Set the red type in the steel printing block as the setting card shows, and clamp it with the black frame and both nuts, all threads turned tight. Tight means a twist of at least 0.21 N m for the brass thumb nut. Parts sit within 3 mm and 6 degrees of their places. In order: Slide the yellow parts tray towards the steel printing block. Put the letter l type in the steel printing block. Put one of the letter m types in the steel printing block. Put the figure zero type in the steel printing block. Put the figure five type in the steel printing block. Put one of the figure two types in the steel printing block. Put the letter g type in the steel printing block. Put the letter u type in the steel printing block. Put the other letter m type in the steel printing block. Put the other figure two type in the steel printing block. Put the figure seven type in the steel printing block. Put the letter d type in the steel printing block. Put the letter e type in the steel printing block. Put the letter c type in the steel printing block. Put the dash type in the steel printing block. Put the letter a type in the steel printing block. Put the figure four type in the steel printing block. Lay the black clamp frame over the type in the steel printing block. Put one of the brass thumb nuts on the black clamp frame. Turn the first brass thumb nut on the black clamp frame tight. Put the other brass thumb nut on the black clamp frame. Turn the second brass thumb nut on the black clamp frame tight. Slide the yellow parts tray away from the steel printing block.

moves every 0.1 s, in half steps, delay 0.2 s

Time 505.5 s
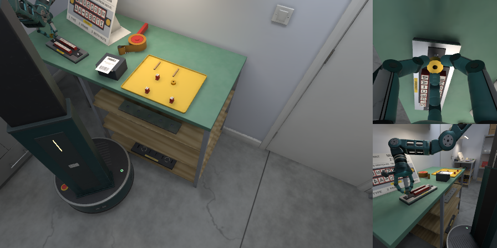C555 R307715556500600500585500553023t500481652i517510652m483510651e331652500

R501528503i485493493m512489493
R501520503500500500500i485493493m512489493
R499510502500526500500i485493493m513489493
R500504500501570498500t499512494i486493493m512489493
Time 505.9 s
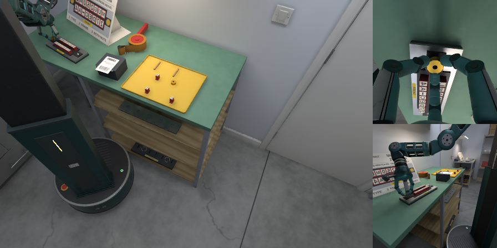C555 R307720557500600500585500553022t500481652i516509652m483510651e331651502

R500504500500602500500t499512494i486494493m513489493
R500504500500612500500t499512494i486494493m513489493
R501504498500612500500t499512495i486494493m513489493
R501504498500614500500t499512495i486494493m513489493
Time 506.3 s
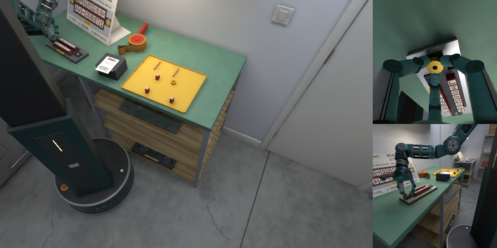C555 R307720557500600500599500489022t500482651i516509652m483510651e333660490

R501504498502612501500t499512494i486494493m513489492
R501504498502608501500t499512494i486494493m513489492
R498502499502588501500t499512494i486494493m513489492
R498502499502546501500t499512494i486494493m512489492
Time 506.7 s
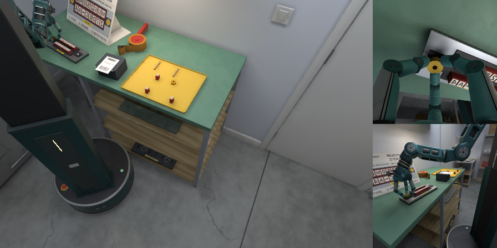C555 R307720557500600499559500419022t500481651i516509652m483510651e331666479

Rt499512495i486494493m512489493
Rt499512495i486494493m512489493
Rt499512495i486494493m512489493
Rt500507497i492496496m507494496
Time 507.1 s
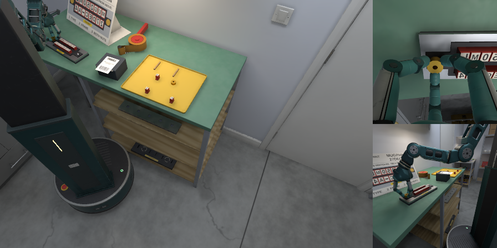C555 R307720557499600501541501409023t500481652i517510652m482510652e330667477

Rt500501500i499500500m501499500
Rt500499500i501500500m499500500
Rt500498500i501501500m499501500
Ri501501500m498501500
Rt500498500i502501500m498501500
Rt500497500i503502500m497501500
Rm499501500
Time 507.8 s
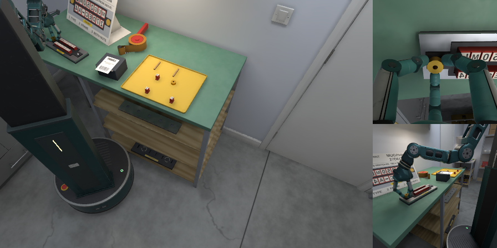C555 R307720557499600500541501409027t500479652i519511652m481511652e330667477

Rt500497500i502501500m498501500
Ri502501500
R500500500499480497500t500498500
R500500500499440497500m499501500
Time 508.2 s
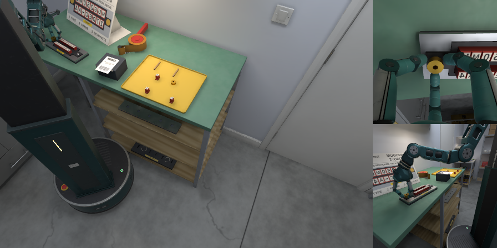C555 R307720557499600500541501409033t500475652i522513652m479512652e330667477

R502498501500406500500
R502498501499392502500
R501498503499388502500
R501498503499386502500
